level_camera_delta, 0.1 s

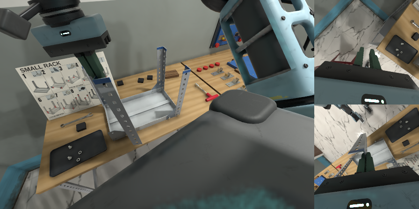R -141 174 237, 14 99 -6, -99 14 -6, 2. L -542 335 -38, -26 94 22, 65 0 76, 18. Base. Head -35 49. Camera 576, 0 75 66, 100 0 0

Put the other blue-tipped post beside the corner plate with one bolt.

R461514472494494503498 L500499500500500500500 B500500500
